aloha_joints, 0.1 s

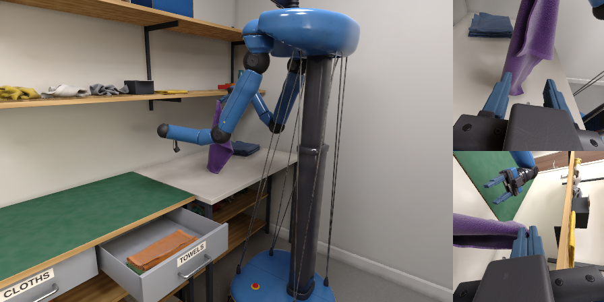R joints 6 12 130 66 -100 -127, 484 -57 1259, 31 87 -38, 13 35 93, 4. L joints 16 21 74 72 -114 -92, 516 135 1054, -13 -94 -31, -99 13 0, 50. Torso joints 796. Base. Camera -557 1258 1383, 59 -77 -25, -79 -61 1
[0.272, 0.362, 1.295, 1.261, -1.984, -1.613, 0.54, 0.109, 0.217, 2.270, 1.157, -1.741, -2.214, 0.05, 0.796, 0.000, 0.000, 0.000]

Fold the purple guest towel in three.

[0.272, 0.361, 1.296, 1.261, -1.984, -1.612, 0.54, 0.109, 0.217, 2.271, 1.158, -1.741, -2.214, 0.07, 0.796, 0.000, 0.000, 0.000]
